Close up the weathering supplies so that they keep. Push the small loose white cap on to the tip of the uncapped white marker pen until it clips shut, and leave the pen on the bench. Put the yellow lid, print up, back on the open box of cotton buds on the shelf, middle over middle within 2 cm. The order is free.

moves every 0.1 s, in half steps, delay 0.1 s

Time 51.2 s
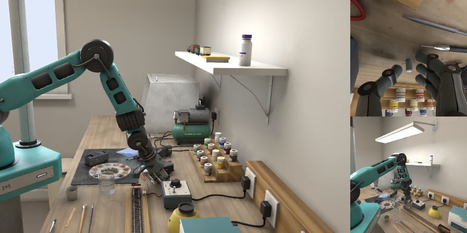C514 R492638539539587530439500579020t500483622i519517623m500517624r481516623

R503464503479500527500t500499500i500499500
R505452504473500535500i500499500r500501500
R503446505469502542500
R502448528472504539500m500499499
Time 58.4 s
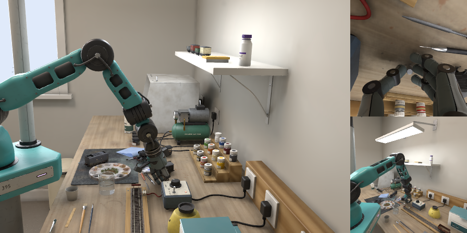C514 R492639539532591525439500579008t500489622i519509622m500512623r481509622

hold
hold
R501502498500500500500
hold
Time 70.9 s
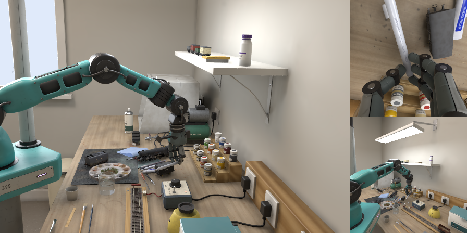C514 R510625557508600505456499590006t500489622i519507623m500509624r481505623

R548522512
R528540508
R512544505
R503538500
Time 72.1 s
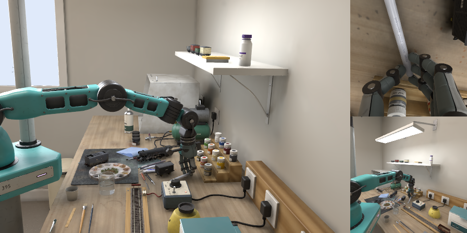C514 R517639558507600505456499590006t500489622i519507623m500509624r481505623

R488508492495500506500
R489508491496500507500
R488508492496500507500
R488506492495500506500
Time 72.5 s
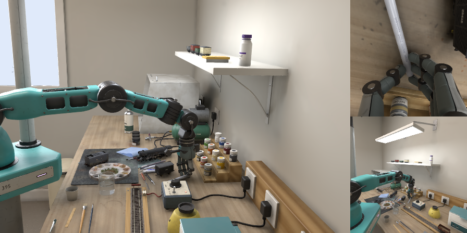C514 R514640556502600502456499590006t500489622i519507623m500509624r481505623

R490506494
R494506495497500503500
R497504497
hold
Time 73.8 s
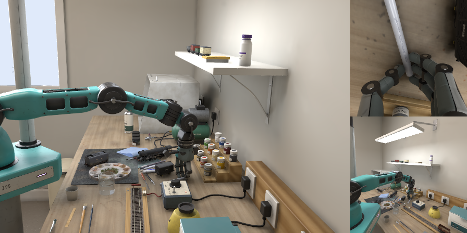C514 R512642555499600499456501590009t500487622i519509623m500511624r481506623

Rt500491499i500511500m500510499r500513500
Rt500489500i500512500m500511500r500514501
Rt500488500i500512500m500511500r500514500
Rt500489500i500511500m500510500r500511500
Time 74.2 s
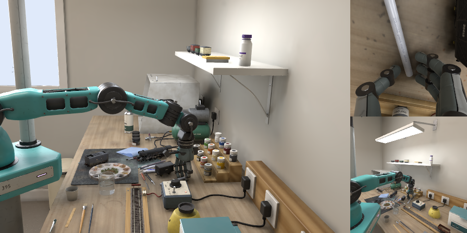C514 R512642555499600499456501590029t500478622i519520623m500521623r481520623

Rt500493500
Rm500503500r500504500
hold
hold
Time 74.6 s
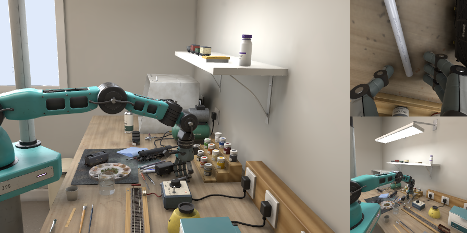C514 R512642555499600499456501590045t500469622i519529623m500529623r481529623

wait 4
R500498500
R500482500
R498466499500502500500
R497466497500512500500
R494476495500524500500
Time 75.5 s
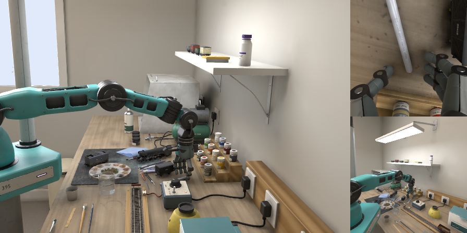C514 R512637554500600499457501590045t500469622i519529623m500529623r481529623

R491486492500536500500
R487494491502548501500
R485498490501554498500
R485498490500556500500
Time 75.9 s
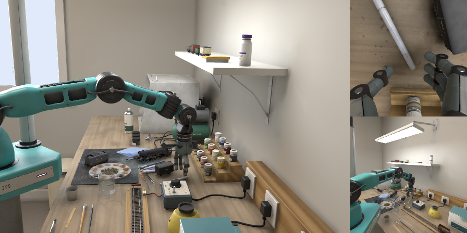C514 R510634553499600500487500599045t500469622i519529623m500529623r481529623

R485496490500556500500
R486498488500558500500
R486498488500556500500
R485498490500554500500
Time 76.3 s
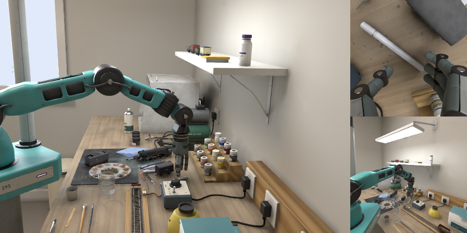C514 R507634550500600500530501595045t500469622i519529623m500529623r481529623

R485498490501550498500
R488500490503546500500
R491498492502540501500
R490498494500536500500
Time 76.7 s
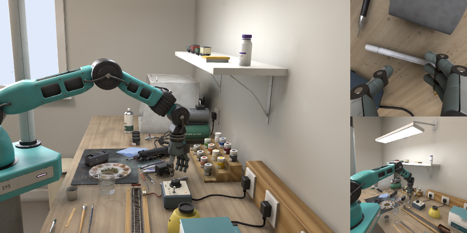C514 R504634548500600501562500578045t500469622i519529623m500529623r481529623

R491498495500530500500
R494498495500524500500
R494500495500520500500
R495500496500516500500
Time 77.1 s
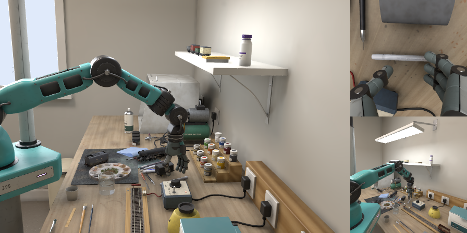C514 R502633547500600500578500563045t500469622i519529623m500529623r481529623

R498500499500510500500
R500500500
hold
hold
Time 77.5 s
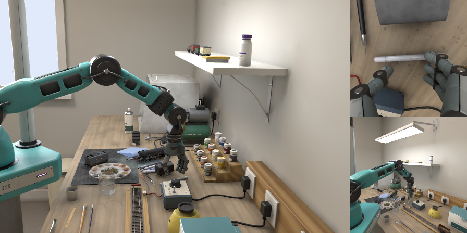C514 R502633547500600500581500558045t500469622i519529623m500529623r481529623

Rt500498501i500503501m500502500r500504501
Rt500490503i500513501m500510502r500515502
Rt500478503i500538497m500522502r500533500
Rt500472500i500542493m500528500r500545490
Ri500540485m500524498r500540485
Ri500520490
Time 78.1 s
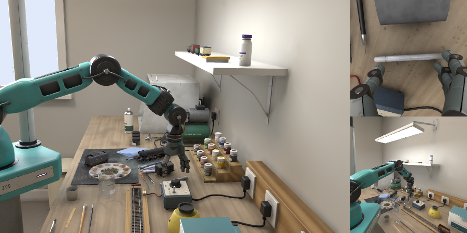C514 R502633547500600500581500558091t500448625i519568621m500553625r481567621

Rt500491497i500511492r500512491
Ri500507494r500506495
Ri500503497r500503497
Rt500489495m500511495
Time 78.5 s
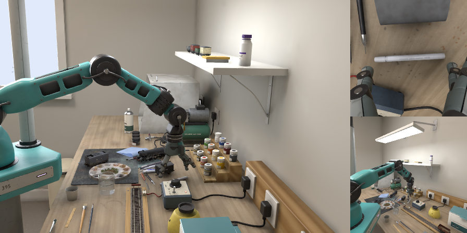C514 R502633547500600500581500558106t500438622i519583612m500563623r481586609

Rt500487493m500516491
Rm500513492
hold
Rm500506496
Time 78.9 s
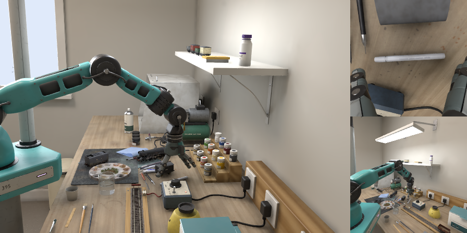C514 R502633547500600500581500558106t500426616i519582612m500575617r481586608

hold
hold
Rm500503498
hold
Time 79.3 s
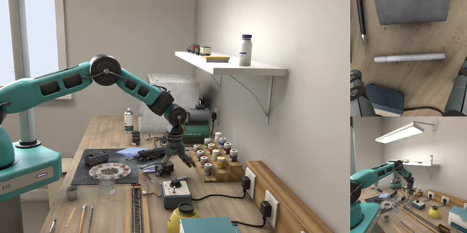C514 R502633547500600500581500558106t500424615i519582612m500580614r481586608

hold
R502516501m500499500
R500534503
R500538503499502502500m500499501
R502532501
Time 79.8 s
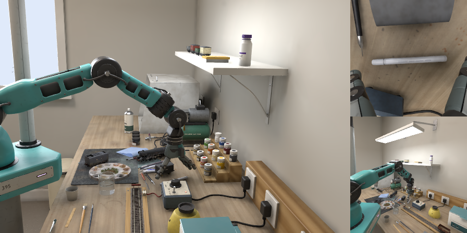C514 R502638547500600500581500558106t500424615i519582612m500578615r481586608

R500526500
R500520500
hold
R500504500m500500499
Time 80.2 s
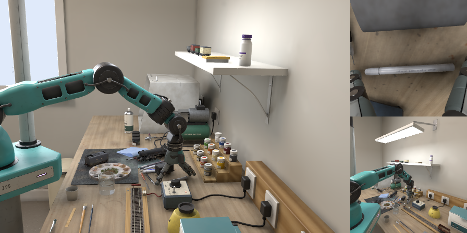C514 R502643547499600500582501558106t500424615i519582612m500579615r481586608

hold
Rm500502499
Rt500514507i500504496m500484507
Rt500517507m500481507
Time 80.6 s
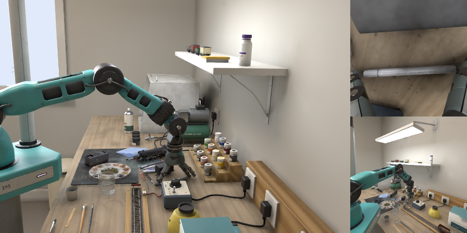C514 R502643547500600500582501558106t500424615i519582612m500577616r481586608

Rt500514506m500485506
Rt500510505m500486506r500499501
Rt500512506i500502499m500479509r500497502
Rt500513506i500499501m500477509r500495504
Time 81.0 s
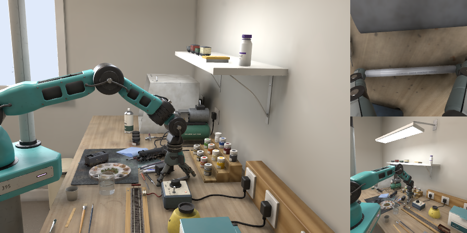C514 R502643547499600500582501558106t500430618i519582612m500571618r481586609

Rt500515507i500497503m500476509r500495504
Ri500495504m500476509r500495504
Ri500495504r500495504
Ri500495503r500494504
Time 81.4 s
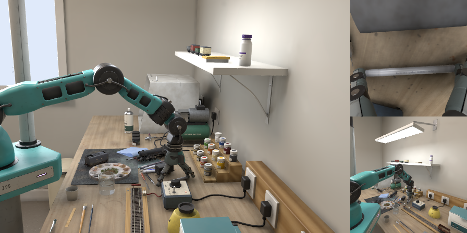C514 R502643547499600500582501558106t500430618i519579615m500571619r481580613

Rr500494504
Ri500498501r500494503
Ri500495503r500494503
Ri500494503r500495503
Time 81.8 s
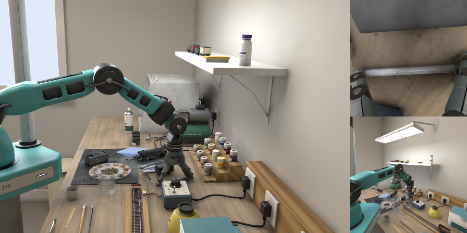C514 R502643547499600500582501558106t500430619i519574617m500571619r481573618

Rm500475509
Ri500497502r500497502
Ri500496502r500496502
Ri500497501r500496502
Ri500499500
Ri500498501
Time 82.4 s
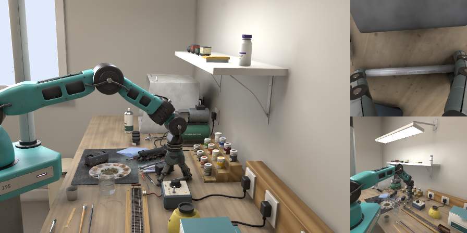C514 R502643547500600500582500558106t500430619i519567621m500570620r481567621

Ri500497501
hold
Ri500498501
hold
hold
hold
Rt500514506
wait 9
Rm500475508
hold
hold
hold
Rm500476508
hold
hold
hold
hold
hold
hold
Rt500515507
hold
hold
hold
hold
hold
hold
hold
hold
R500496500
R500488500
R500474500
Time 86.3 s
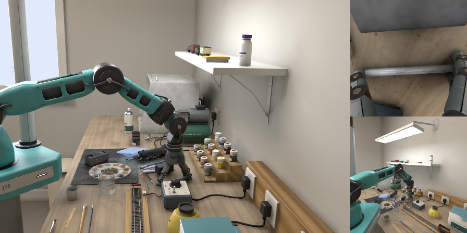C514 R502642547500600500582500558106t500429618i519566622m500570620r481566622

R499458502
R496442507
R490432518
R472452545500502500500
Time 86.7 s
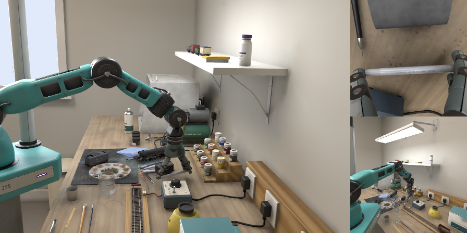C514 R501632548500600500582500557106t500429618i519566622m500570620r481565622

R454478572500504500500
R447494583500504500500
R447500583501504498500
R450504583501504498500
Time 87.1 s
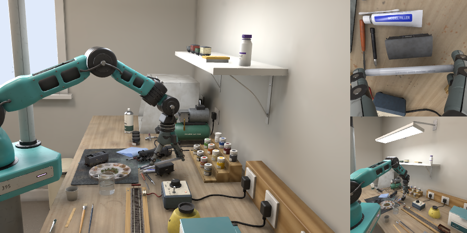C514 R491627563500600500583500555106t500429618i519566622m500570620r481565622

R453510576502504501500
R467532551
R482552527
R494556510500500500500
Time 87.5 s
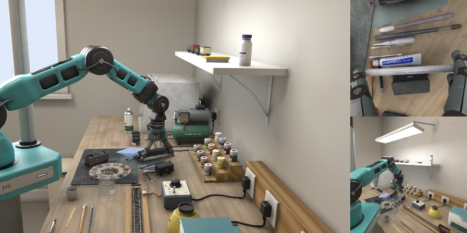C514 R483632577500600500584500554106t500429618i519566622m500570620r481565622

R500548503
R501536498
R500526500
R500514500
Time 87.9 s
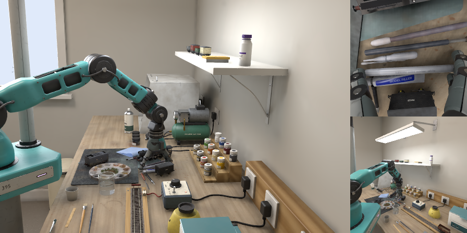C514 R482642578500600500585500553106t500429618i519566622m500570620r481565622

hold
hold
hold
Rt500497498i500506497m500506497r500506497
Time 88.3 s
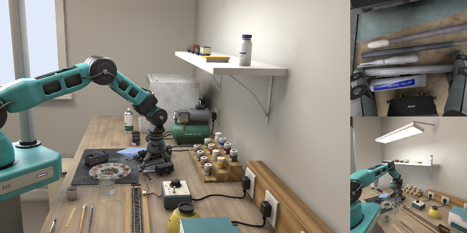C514 R482642578500600500584500553106t500429618i519566622m500570620r481565622

Rt500495497
Rt500495497i500506497m500506497r500506497
Rt500495497i500506497m500504498r500506497
Ri500506497r500506497
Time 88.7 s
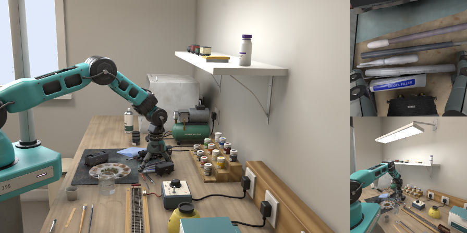C514 R482643578500600500584500553106t500425615i519573618m500577616r481572619

Ri500506496m500502499r500506496
Ri500504497r500505496
Rr500505496
Ri500502498m500502499r500505496
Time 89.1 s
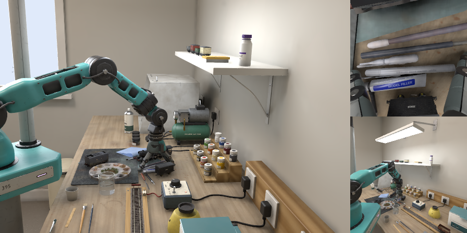C514 R482643578500600500584500553106t500423614i519576617m500578615r481579614

Ri500502498r500504497
Rm500502499
Ri500502498m500502498
R500496500t500501500i500502499r500502499
R500480500m500499500
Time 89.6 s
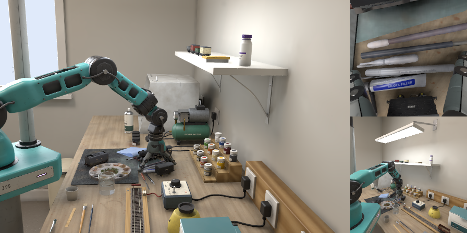C514 R482643578500600500584500553106t500423614i519574618m500580614r481583611

R500462500t500501500m500497502r500501499
R496444499t500501500r500501499
R491432495i500502499m500498502r500501499
R484426491
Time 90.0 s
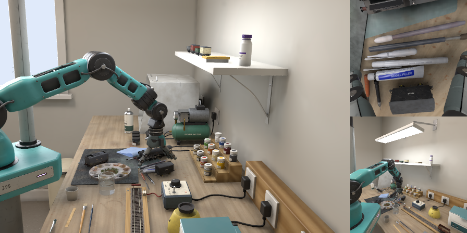C514 R482633578500600500584500553106t500425615i519576617m500578615r481584610

R479432487i500502498
R478442486t500500501m500500499
R478452486i500503498m500501499
R481462489i500505496m500500499
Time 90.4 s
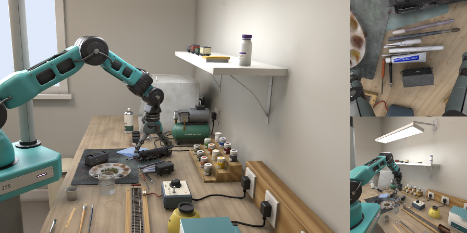C514 R477619575500600500584499554106t500424615i519577615m500577616r481585610

R485472493i500505496m500499500
R493486496t500500499i500502498m500499501
Rt500500499i500502498m500499501
R500500500i500502498
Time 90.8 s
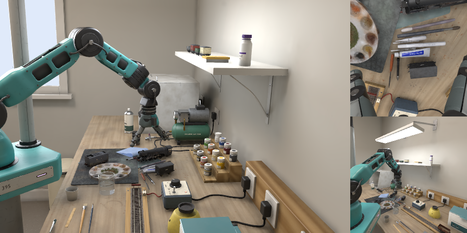C514 R475614573500600500584500553106t500426616i519580614m500577616r481585610

Rt500499500i500502498m500500501
Ri500502498m500501500
Ri500502498
Ri500502498m500502498
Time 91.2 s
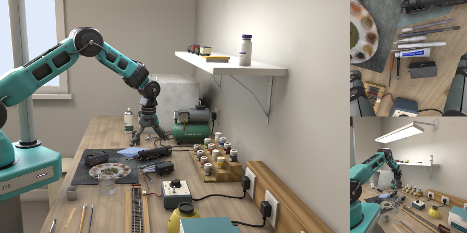C514 R475614573500600500584500553106t500424615i519577616m500578616r481585610

Ri500502498
Ri500502498
Ri500502498
Ri500502498m500502499
Ri500502498
Ri500502499
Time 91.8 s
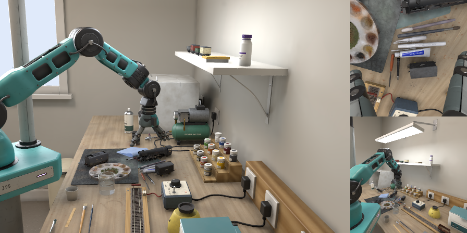C514 R475614573500600500584500554106t500425615i519574618m500576617r481585610

Rm500502499
Rm500502499
Rm500502499
Ri500502499
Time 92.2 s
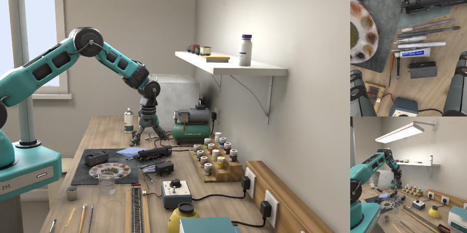C514 R475614573500600500584500554106t500425615i519575617m500578615r481585610

Rm500502498
Ri500502498
Rm500502498
Ri500503498m500502498
Ri500505496m500502498
Ri500505496
Ri500502498m500502499
Ri500502498
Ri500502498
Ri500502498m500502499
Ri500502498m500502499
Ri500502498m500502499
Ri500502498
Ri500502498m500502498
Ri500502498
Ri500502498m500502498
Ri500502498m500502498
Ri500502498m500502498
Ri500502499
Rm500502499
hold
hold
Ri500502499m500502499
Rm500502499
Ri500502498m500502499
hold
Ri500503498m500502498
Ri500505496
Ri500505496m500502498
Ri500502498m500502498
Ri500502498m500502498
Ri500502498
Ri500502498m500502499
Ri500502498
Ri500502498
Ri500502498m500502499
Ri500502498m500502499
Ri500502498m500502499
Ri500502498
Ri500502498m500502498
Ri500502498
Ri500502499m500502498
Rm500502498
Rm500502498
hold
Ri500502499m500502499
Ri500502499
hold
Ri500502498m500502499
Rm500502499
Rm500502499
Ri500502498
Ri500502498m500502498
hold
Ri500502499m500502498
Rm500502498
Rm500502498
hold
Ri500502499m500502499
hold
Ri500502499
Rm500502499
Ri500502498m500502499
Rm500502499
Ri500503498
Ri500505496m500502498
Ri500505496
Ri500502498m500502498
Ri500502498m500502498
Ri500502498m500502498
Ri500502498
Ri500502498m500502499
Ri500502498
Ri500502498
Ri500502498m500502499
Ri500502498m500502499
Ri500502498m500502499
Ri500502498
Ri500502498m500502498
Ri500502499
Rm500502498
Rm500502498
Rm500502498
Ri500502499
Rm500502499
Ri500502498
hold
Ri500503498m500502499
Ri500505496m500502499
Ri500505496m500502498
Ri500502498
Ri500502498m500501499
Ri500502498m500498501
Ri500502498
Ri500502498
Ri500502498
Ri500502498
Ri500502498
Ri500502498
Ri500502498
Ri500502498
Ri500502498
Ri500502499
hold
hold
hold
Ri500502499
hold
Ri500502498
hold
Ri500503498
Ri500505496
Ri500505496
Ri500502498
Ri500502498
Ri500502498
Ri500502498
Ri500502498
Ri500502498
Ri500502498
Ri500502498
Ri500502498
Ri500502498
Ri500502498
Ri500502499
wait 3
Ri500502499
hold
Ri500502498
hold
Ri500503498
Ri500505496
Ri500505496
Ri500502498
Ri500502498
done
